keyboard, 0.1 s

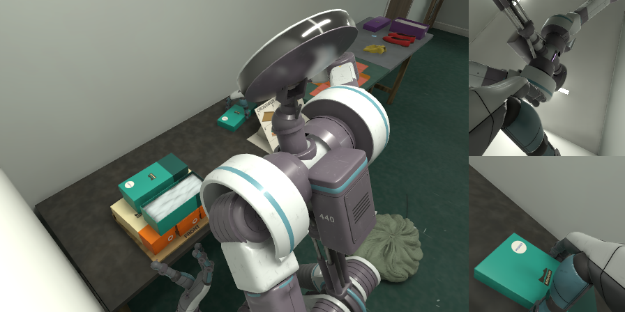R 24 1064 1450, 0 100 0, -85 0 53, 104, tips 25 -1 155, 30 123 154, 5 123 155. L -151 795 421, -51 -82 27, -85 52 -3, 119, tips 21 14 152, 30 -130 154, 6 -130 154. Base. Camera 1100, 0 70 72, 100 0 0

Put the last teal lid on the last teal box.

R> r7 s1 x15
